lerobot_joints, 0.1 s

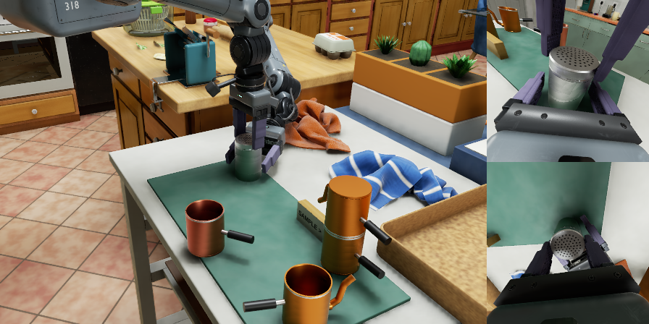R joints 93 -9 -110 73 -71 9 100, 463 90 910, 0 0 -100, -95 31 0, 62. L joints 34 49 -69 89 -22 32 -146, 461 87 849, 16 -95 -25, -99 -17 0, 86. Torso joints 434. Base. Camera 1038 -688 1368, -53 70 -47, 79 61 0
{"right_j1.pos": 92.9, "right_j2.pos": -8.6, "right_j3.pos": -110.4, "right_j4.pos": 72.7, "right_j5.pos": -71.0, "right_j6.pos": 9.0, "right_j7.pos": 100.0, "right_grip.pos": 66, "left_j1.pos": 33.8, "left_j2.pos": 48.7, "left_j3.pos": -68.6, "left_j4.pos": 88.9, "left_j5.pos": -22.0, "left_j6.pos": 32.3, "left_j7.pos": -145.6, "left_grip.pos": 92, "t1.pos": 434.0, "forward.pos": 0.0, "left.pos": 0.0, "turn_left.pos": 0.0}

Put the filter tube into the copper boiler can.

{"right_j1.pos": 93.1, "right_j2.pos": -8.4, "right_j3.pos": -110.2, "right_j4.pos": 73.2, "right_j5.pos": -71.1, "right_j6.pos": 9.0, "right_j7.pos": 100.0, "right_grip.pos": 56, "left_j1.pos": 33.5, "left_j2.pos": 49.0, "left_j3.pos": -68.4, "left_j4.pos": 89.3, "left_j5.pos": -21.7, "left_j6.pos": 32.1, "left_j7.pos": -145.5, "left_grip.pos": 92, "t1.pos": 434.2, "forward.pos": -0.1, "left.pos": 0.0, "turn_left.pos": 0.0}
